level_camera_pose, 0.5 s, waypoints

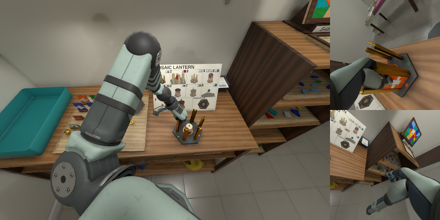R 402 262 81, 0 100 1, 55 -1 84, 81, tips 13 -10 103, 18 89 104, 3 90 105, -11 90 102. L 79 585 365, 5 99 14, -86 -3 52, 1, tips 12 -32 105, 20 -46 105, 5 -45 105, -8 -36 47. Base. Head 33 53. Camera 684, 0 80 60, 100 0 0
R600566270500600501555499584081t500500500i500500500m500500500r500500500 L520646341505599514414497552001t500500500i500500500m500500500r500500500 B500500500 E500500

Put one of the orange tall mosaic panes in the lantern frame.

R600566270500600500555500584081 L520646341505599514414497552012t500507500i501493500m500492500r500501501 B501500500
